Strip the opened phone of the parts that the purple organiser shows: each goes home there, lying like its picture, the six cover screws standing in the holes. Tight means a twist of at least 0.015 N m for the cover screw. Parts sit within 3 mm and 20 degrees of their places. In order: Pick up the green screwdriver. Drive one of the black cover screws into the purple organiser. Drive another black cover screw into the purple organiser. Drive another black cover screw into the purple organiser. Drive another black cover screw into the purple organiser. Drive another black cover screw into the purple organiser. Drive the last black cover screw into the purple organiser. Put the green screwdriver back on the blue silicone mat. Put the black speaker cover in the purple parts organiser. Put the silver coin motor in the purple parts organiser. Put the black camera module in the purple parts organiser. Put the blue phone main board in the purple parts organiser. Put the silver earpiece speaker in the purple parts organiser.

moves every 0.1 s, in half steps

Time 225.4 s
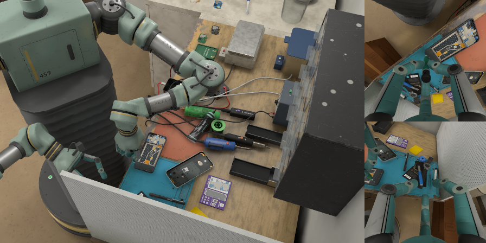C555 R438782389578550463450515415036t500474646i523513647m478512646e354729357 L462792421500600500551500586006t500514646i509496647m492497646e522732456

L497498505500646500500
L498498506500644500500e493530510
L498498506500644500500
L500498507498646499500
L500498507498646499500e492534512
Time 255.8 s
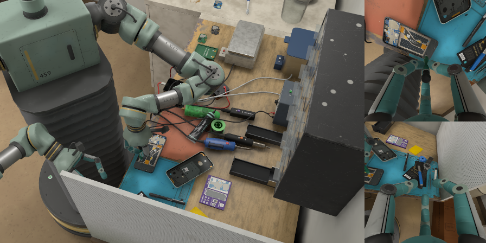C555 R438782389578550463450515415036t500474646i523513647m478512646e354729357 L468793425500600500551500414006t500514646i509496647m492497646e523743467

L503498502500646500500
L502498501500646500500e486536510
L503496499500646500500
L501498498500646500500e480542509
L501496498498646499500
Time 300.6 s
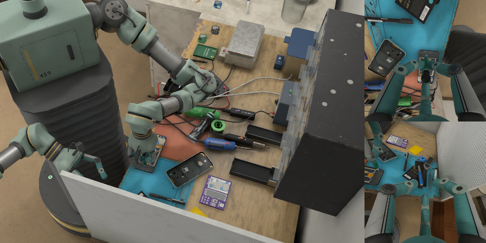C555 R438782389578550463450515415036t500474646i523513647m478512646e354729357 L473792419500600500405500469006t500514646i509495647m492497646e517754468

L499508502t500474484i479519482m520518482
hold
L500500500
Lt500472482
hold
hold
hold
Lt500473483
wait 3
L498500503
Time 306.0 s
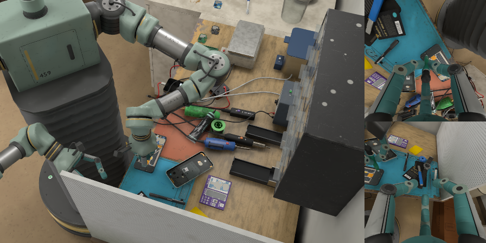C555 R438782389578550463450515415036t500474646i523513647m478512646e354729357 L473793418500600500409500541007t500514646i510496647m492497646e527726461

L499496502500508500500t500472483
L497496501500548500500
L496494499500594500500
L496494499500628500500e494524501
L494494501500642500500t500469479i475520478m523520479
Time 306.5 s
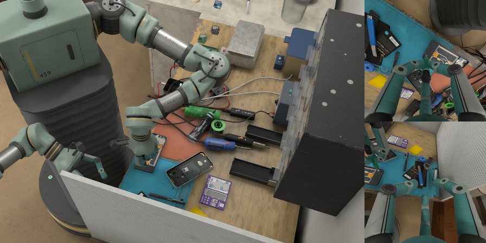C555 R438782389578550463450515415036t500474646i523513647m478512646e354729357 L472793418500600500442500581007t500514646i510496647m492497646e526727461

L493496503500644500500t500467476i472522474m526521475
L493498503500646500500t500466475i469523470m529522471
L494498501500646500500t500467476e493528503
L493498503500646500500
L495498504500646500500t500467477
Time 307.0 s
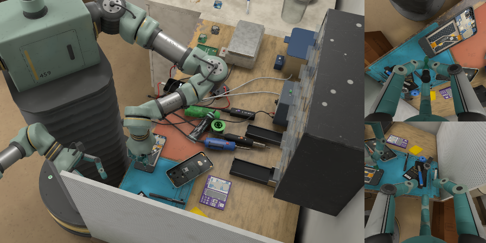C555 R438782389578550463450515415036t500474646i523513647m478512646e354729357 L471793418500600500543500590006t500514646i510496647m492497646e525733462

L496498507500646500500e494526506
L497498508500646500500e495530508
L497498508500646500500e493534510
L498496506500646500500e492532509
L498498506500646500500
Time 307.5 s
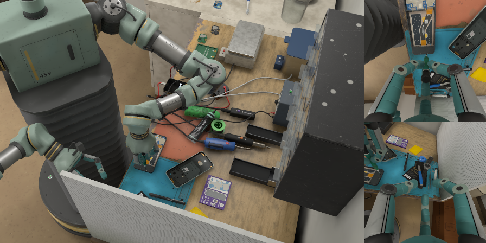C555 R438782389578550463450515415036t500474646i523513647m478512646e354729357 L471793419500600500600500506006t500514646i510496647m492497646e524739464

L501498506500646500500
L501498506498646499500e491532511
L504498505498646499500
L502498504500646500500
L503498502500646500500e486534510
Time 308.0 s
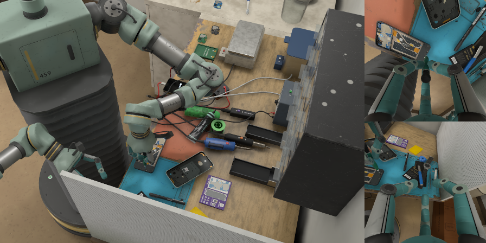C555 R438782389578550463450515415036t500474646i523513647m478512646e354729357 L472793420500600500553500415006t500514646i510496647m492497646e522745466

L503498502500646500500
L504496501500646500500e482540510
L504496501500646500500
L504498498500646500500
L501498498500646500500e477540502
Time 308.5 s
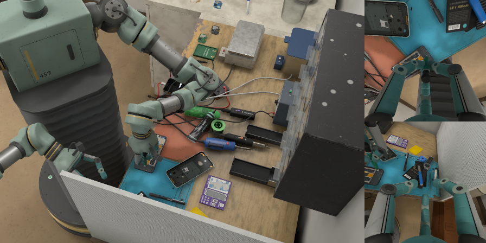C555 R438782389578550463450515415036t500474646i523513647m478512646e354729357 L473793419500600500461500408006t500514646i510496647m492497646e519752468

L501498496498646499500
L499498497498638499500
L499500497498598499500
L500502500500552500500
hold
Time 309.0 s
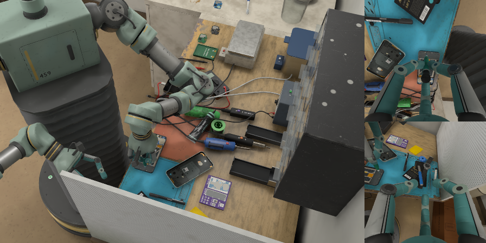C555 R438782389578550463450515415036t500474646i523513647m478512646e354729357 L473793419500600500405500469006t500514646i510496647m492497646e515758469

Lt500471481i475521477m523520479
Lt500474484i479519482m519518483
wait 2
L499500502t500472483
Le503494499
L499504502
L499506502500492500500e504492501
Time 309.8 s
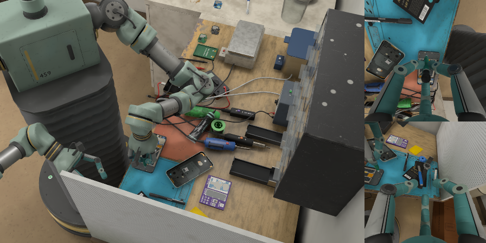C555 R438782389578550463450515415036t500474646i523513647m478512646e354729357 L473794419500600500405500470007t500514646i510496647m492497646e516758469

L498506503500452500500e509488501
L498504506500406500500t500471481i477519480m521519481
L498504506500370500500t500469479i473521476m524520478
L498504506500358500500t500467477i470522472m527522474e517472496
L497504505500354500500i469523470m529522472
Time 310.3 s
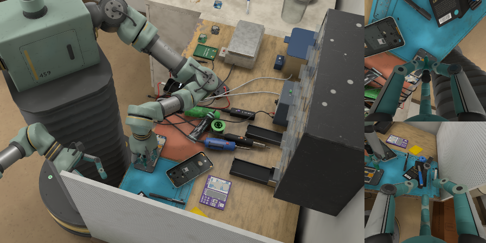C555 R438782389578550463450515415036t500474646i523513647m478512646e354729357 L473794419500600500441500419006t500514646i510496647m492497646e519752469

L494504506500354500500
L494504506500352500500t500467476e512474493
L494504506500352500500e509478494
L492504505502352501500e507480493
L493504503502352501500e508476491
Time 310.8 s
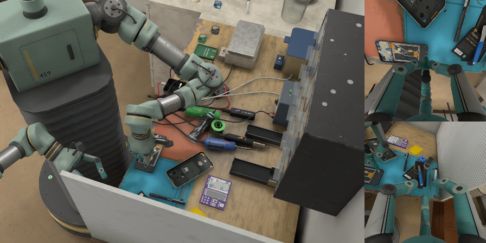C555 R438782389578550463450515415036t500474646i523513647m478512646e354729357 L472794420500600500542499409006t500514646i509495646m492497646e522746467

L494504501500352500500
L496504499500354500500
L496504499500354500500e505478489
L496504499500354500500
L497504498500352500500
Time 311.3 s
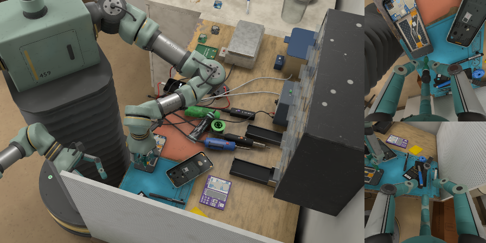C555 R438782389578550463450515415036t500474646i523513647m478512646e354729357 L471794419500600500600500492006t500514646i509495646m492497646e524739465

L497504498500352500500e504482491
L498504496499352502500
L499504497499352502500
L501504498500352500500
L503504499502352501500e503484495
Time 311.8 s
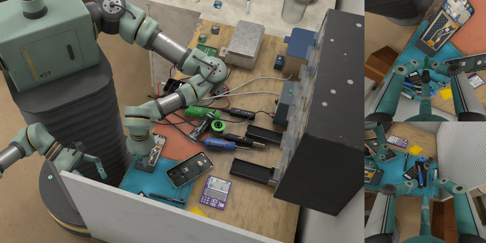C555 R438782389578550463450515415036t500474646i523513647m478512646e354729357 L471794418500600499554500584006t500514646i509495647m492497646e525734463

L503504499502354501500
L503504499499354502500
L503504502500352500500
L503504502500352500500e503488499
L504504505500352500500
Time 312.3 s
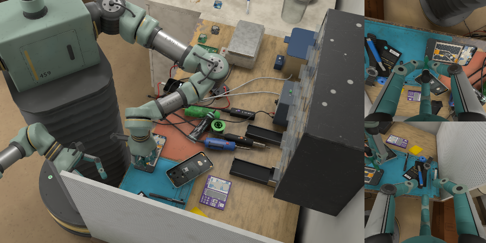C555 R438782389578550463450515415036t500474646i523513647m478512646e354729357 L472794418500600500453500588006t500514646i509495647m492497646e526729461

L504504505500360500500
L502498504500400500500
L499492504500446500500
hold
Lt500469479i472522473m526522475
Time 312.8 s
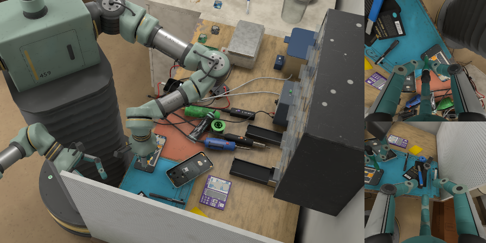C555 R438782389578550463450515415036t500474646i523513647m478512646e354729357 L473794418500600500409500542006t500514646i509495647m492497646e527726461

Lt500474484i478519481m519519482
L499496502t500474485i479519482m519519483
hold
Lt500472483m519518483
Lt500471481
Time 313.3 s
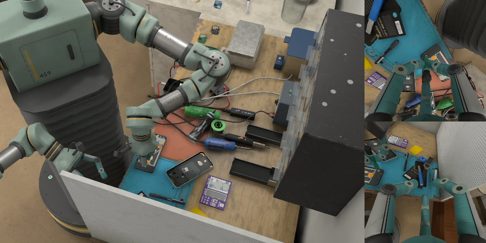C555 R438782389578550463450515415036t500474646i523513647m478512646e354729357 L473793418500600500409500541007t500515647i510496647m492497646e527726461

hold
L500498500
hold
Lt500472482
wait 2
L496496502500548500500
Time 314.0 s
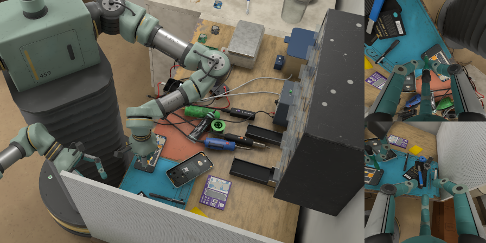C555 R438782389578550463450515415036t500474646i523513647m478512646e354729357 L473793418500600500409500541007t500515646i510496647m492497646e527726461

L496494502500594500500e498518503
L494494501500634500500
L494496501500644500500t500469479i475520478m523519479
L494496501500646500500t500467477i472522475m526521476
L493498503500646500500t500465475i469523470m529522472e493528503
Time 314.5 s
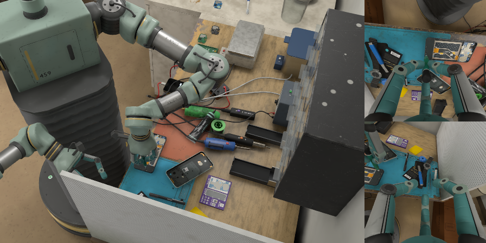C555 R438782389578550463450515415036t500474646i523513647m478512646e354729357 L472793418500600500480500598006t500514646i510496647m492497646e526729462

L493496503500646500500t500466476
L494498506500646500500
L497496505500646500500e494526506
L497498505500646500500
L498498506500646500500
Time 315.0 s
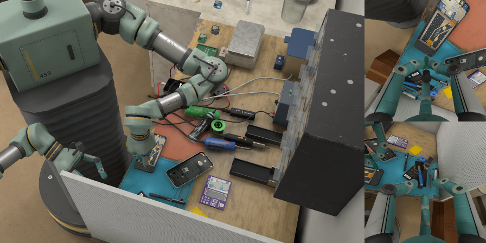C555 R438782389578550463450515415036t500474646i523513647m478512646e354729357 L471793418500600500569500572006t500514646i509496647m492497646e525735463

L498498506498646499500e492532509
L500498507498646499500
L500498507500646500500
L501498506500646500500e491532511
L502496504500646500500
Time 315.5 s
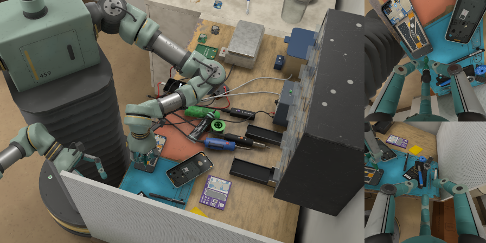C555 R438782389578550463450515415036t500474646i523513647m478512646e354729357 L472793419500600500593500464006t500514646i509496647m492497646e524740465

L502498504500646500500
L502498504498646499500e487534508
L503498502498646499500
L502498501500646500500e483540508
L503496499500646500500
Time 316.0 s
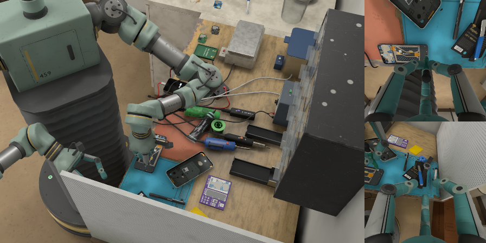C555 R438782389578550463450515415036t500474646i523513647m478512646e354729357 L472793419500600500513500401006t500514646i509496647m492497646e522747468

L503498499500646500500
L503498499498646499500e480538506
L501498498498644499500
L501496496498644499500e474542500
L501498496500638500500
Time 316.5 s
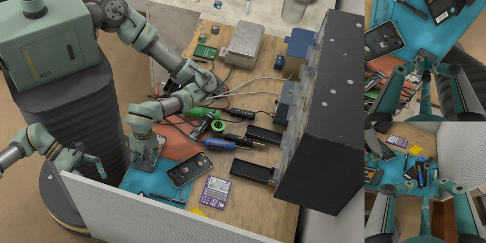C555 R438782389578550463450515415036t500474646i523513647m478512646e354729357 L473793419500600500420500440006t500514646i509496647m492497646e518755469

L498500499500598500500
L497502501500552500500
L499502502
Lt500470480i476521478m523519479
Lt500473484i480519483m519517484
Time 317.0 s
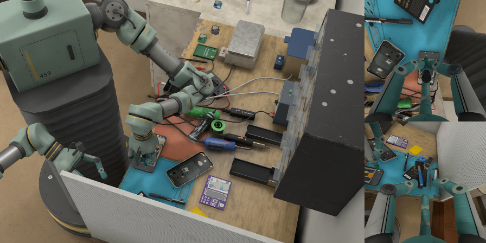C555 R438782389578550463450515415036t500474646i523513647m478512646e354729357 L473794418500600500405500469007t500515646i510496647m492497646e515759469

L499498502500500500500
Lt500472483
Lt500470481
L499496502
hold
Lt500472482i479519482e502492497
L496498502
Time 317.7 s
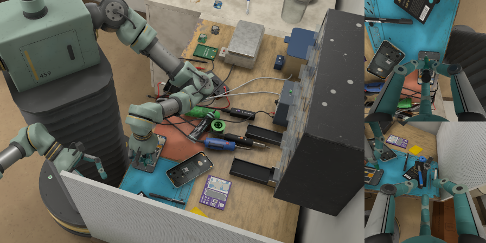C555 R438782389578550463450515415036t500474646i523513647m478512646e354729357 L473794418500600500405500470007t500514646i510496647m492497646e515758469

L496502502e504492498
L498506503500492500500e503496499
L499506502500452500500e510486499
L499504504500406500500t500470480i477519480m521519481
L499504504500370500500t500468478i474521476m524520478e517470496
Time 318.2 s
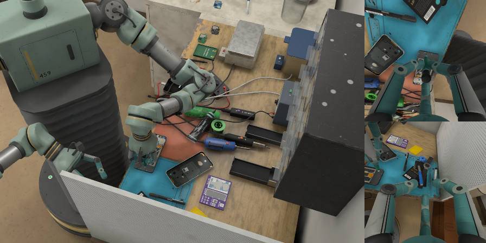C555 R438782389578550463450515415036t500474646i523513647m478512646e354729357 L473794419500600500414500450007t500514646i510496647m492497646e518755469

L498504506500358500500t500467476i471522472m527522474
L497504505500354500500t500466476i469523471m529522472e515472495
L497504505500354500500
L495504504502352501500i470523471e512474493
L495502504502352501500
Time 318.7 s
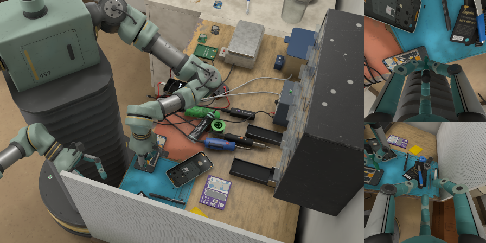C555 R438782389578550463450515415036t500474646i523513647m478512646e354729357 L473794419500600499500499400006t500514646i509496647m492497646e521747468

L495504504502352501500e507478493
L496504502500352500500
L496504502500352500500
L494504501500352500500e507478490
L496504499500354500500
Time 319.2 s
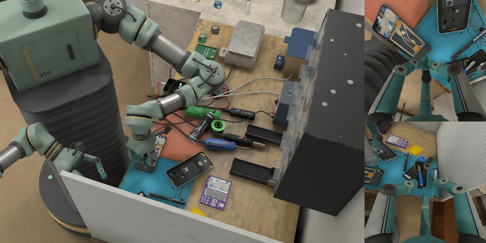C555 R438782389578550463450515415036t500474646i523513647m478512646e354729357 L472794419500600499588500452006t500514646i509495646m492497646e524741466

L496504499502354501500
L498504499502354501500e504480491
L498504499500352500500
L498504499500352500500
L498504499500352500500e503482492
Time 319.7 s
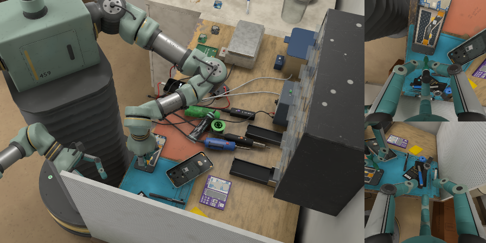C555 R438782389578550463450515415036t500474646i523513647m478512646e354729357 L471794418500600500584500554006t500514646i509496646m492497646e525735463

L500504500500352500500
L501504498500352500500
L503504499500352500500e503484495
L502504501499352502500
L503504502500352500500
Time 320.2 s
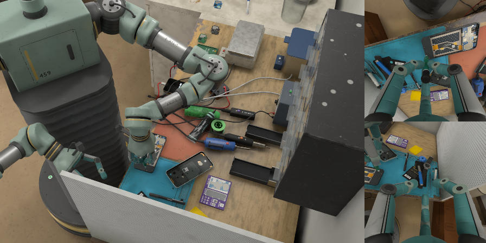C555 R438782389578550463450515415036t500474646i523513647m478512646e354729357 L472794418500600500493500600006t500514646i509496646m492497646e526731462

L502504504500354500500e504484498
L503504502500354500500
L502502504500360500500
L502498504500400500500
L501492503500446500500
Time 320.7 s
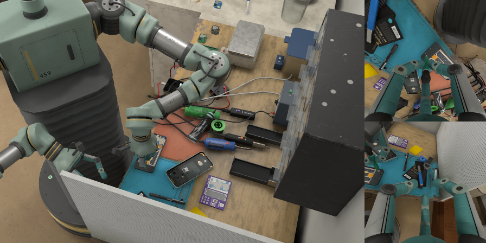C555 R438782389578550463450515415036t500474646i523513647m478512646e354729357 L472794418500600500416500554006t500514646i509495647m492497646e527726461

hold
L499492502t500468478i472522475m526521476
Lt500473483i479519482m519518483
Li480519483m519518484
hold
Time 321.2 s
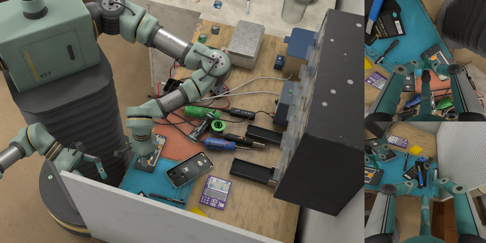C555 R438782389578550463450515415036t500474646i523513647m478512646e354729357 L473793418500600500409500541006t500514646i510495647m492497646e527725461

L499496502500508500500t500472482
L497494501500546500500e497512501
L494494501500592500500
L494494501500628500500
L494496501500642500500t500471480i477520480m521519481e495528504
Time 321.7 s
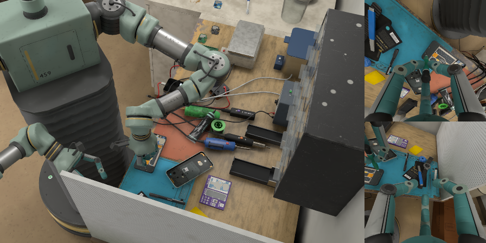C555 R438782389578550463450515415036t500474646i523513647m478512646e354729357 L472793418500600500433500575007t500514646i510495647m492497646e527727461

L496498502500646500500t500468478i474521477m524521478
L496498502500646500500t500466476i471522473m527522474
L495498504500646500500i470523471m529522472
L495498504500646500500e493526503
L495498504500646500500
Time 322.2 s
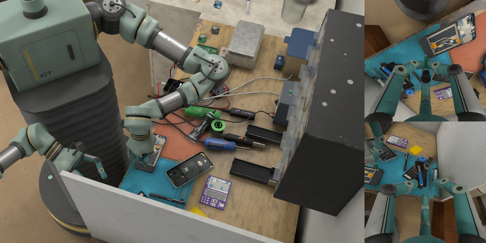C555 R438782389578550463450515415036t500474646i523513647m478512646e354729357 L472793418500600500533500594006t500514646i509495647m492497646e526732462

L497498505500646500500
L497496505500646500500e495530508
L499496504500646500500
L499498504500646500500
L501498506500646500500e492532509
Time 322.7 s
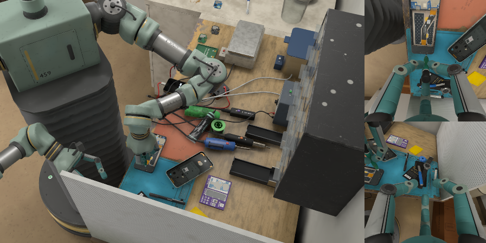C555 R438782389578550463450515415036t500474646i523513647m478512646e354729357 L471793419500600500599500517006t500514646i509495647m492497646e524737464

L499498504500646500500
L499498504500646500500
L501496503500646500500e489534510
L503498502500646500500
L503498502500646500500
